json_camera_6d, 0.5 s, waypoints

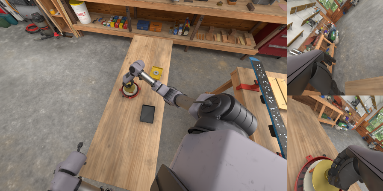R -127 -89 846, 1 40 92, -94 32 -14, 20, tips 16 29 124, 22 64 125, 5 64 125, -12 42 56, -28 39 51. L -406 409 552, -4 61 79, 97 -16 17, 96, tips 15 12 123, 26 -105 124, 5 -106 125, -16 -106 122, -40 -102 103. Base. Camera 831, 0 -41 -91
{"right": {"position": [-0.127, -0.089, 0.846], "rotation": [0.350, 0.856, -0.379, -0.937, 0.323, -0.136], "gripper": 0.020, "thumb": [0.016, 0.029, 0.124], "index": [0.022, 0.064, 0.125], "middle": [0.005, 0.064, 0.125], "ring": [-0.012, 0.042, 0.056], "little": [-0.028, 0.039, 0.051]}, "left": {"position": [-0.406, 0.409, 0.552], "rotation": [-0.227, -0.776, 0.588, 0.973, -0.158, 0.168], "gripper": 0.096, "thumb": [0.015, 0.012, 0.123], "index": [0.026, -0.105, 0.124], "middle": [0.005, -0.106, 0.125], "ring": [-0.016, -0.106, 0.122], "little": [-0.040, -0.102, 0.103]}, "base": [0.000, 0.000, 0.000]}

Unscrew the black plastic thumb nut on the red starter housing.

{"right": {"position": [-0.127, -0.091, 0.846], "rotation": [0.764, 0.587, -0.267, -0.645, 0.696, -0.316], "gripper": 0.022, "thumb": [0.016, 0.028, 0.124], "index": [0.022, 0.065, 0.126], "middle": [0.005, 0.065, 0.125], "ring": [-0.012, 0.041, 0.056], "little": [-0.027, 0.039, 0.051]}, "left": {"position": [-0.406, 0.409, 0.552], "rotation": [-0.227, -0.776, 0.588, 0.973, -0.158, 0.167], "gripper": 0.096, "thumb": [0.015, 0.012, 0.123], "index": [0.026, -0.105, 0.124], "middle": [0.005, -0.106, 0.125], "ring": [-0.016, -0.106, 0.122], "little": [-0.040, -0.102, 0.103]}, "base": [0.000, 0.000, 0.000]}
